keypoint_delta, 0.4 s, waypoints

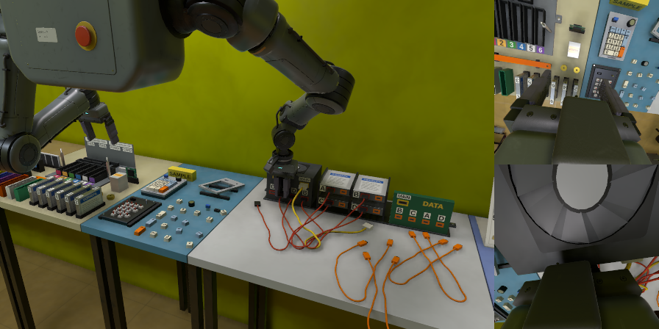R 126 544 1126, 3 100 9, 91 0 -40, 20. L -487 369 1177, 11 97 24, 91 0 -40, 94. Base. Camera 593, 0 36 93, 100 -1 0

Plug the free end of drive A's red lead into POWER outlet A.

R499500498486500506513500494 L500500500
